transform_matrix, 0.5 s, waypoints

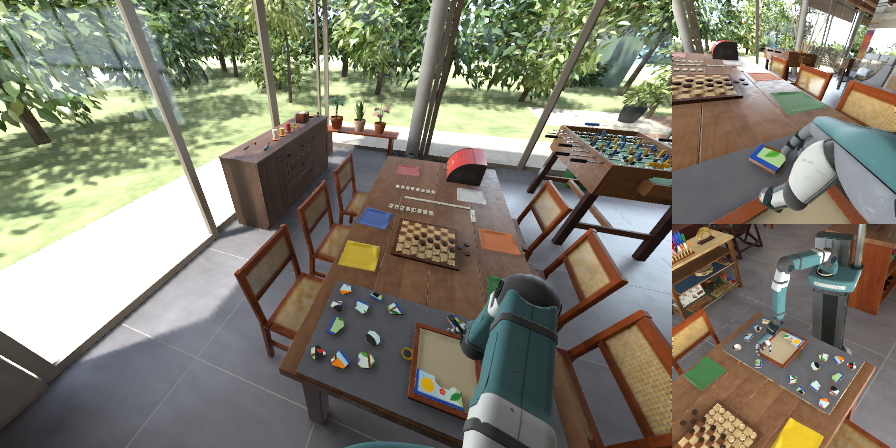R 603 -237 830, 48 25 -84, 46 -89 0, 36, tips 15 12 124, 16 82 125, 6 44 74. Base. Camera 26 182 1744, 79 9 -61, 11 -99 0
matrix: 0.747 0.456 0.484 0.603 0.383 -0.890 0.249 -0.237 0.544 -0.001 -0.839 0.830; gripper: 0.036; thumb: 0.015 0.012 0.124; index: 0.016 0.082 0.125; middle: 0.006 0.044 0.074
base: 0.000 0.000 0.000

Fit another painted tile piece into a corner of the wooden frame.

matrix: 0.711 0.373 0.596 0.637 0.298 -0.928 0.225 -0.268 0.637 0.018 -0.770 0.822
